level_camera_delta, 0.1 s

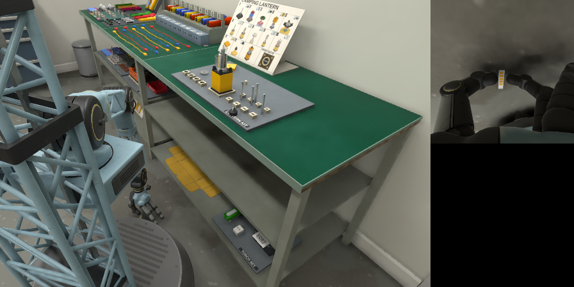R -403 1274 1002, -1 98 -19, 90 -7 -43, 15, tips 0 -20 158, 30 124 158, 0 18 160, -30 125 157. Camera 1288, 1 60 80, 100 -2 0

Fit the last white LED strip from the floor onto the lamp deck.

R500506500500500500500t500500500i500501499m500500500r500500500
